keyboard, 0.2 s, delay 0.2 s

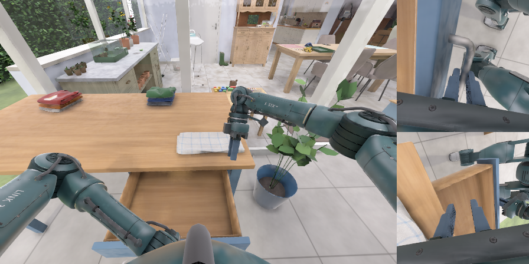R 122 399 358, -13 86 -50, 2 -50 -87, 28. L -71 569 84, 1 100 6, 4 6 -100, 13. Base. Head 0 39. Camera 1305, 0 63 78, 100 0 0

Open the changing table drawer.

L> d1 r2 w5 x4
